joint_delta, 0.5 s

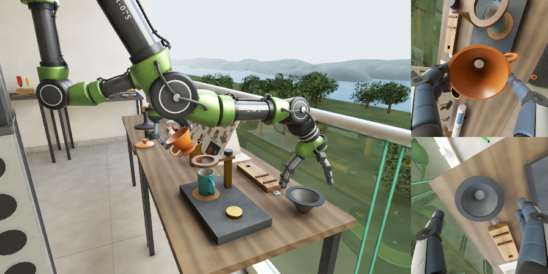R joints 16 19 66 -16 -47 -155, 621 -396 106, 1 0 -100, -83 56 -1, 126, tips 0 -75 146, 12 74 146, -12 74 146. L joints -32 -9 116 17 -111 26, 393 -6 202, 45 -28 -85, -87 4 -48, 92, tips 0 56 146, 12 -53 146, -12 -53 146. Torso joints 817. Base. Camera -18 -744 471, 56 77 -31, 80 -59 -1

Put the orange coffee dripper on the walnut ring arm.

R500501499500501500500t500501500i500500500m500499500 L462613467700507975485t500484501i500512500m500514500 B500500500
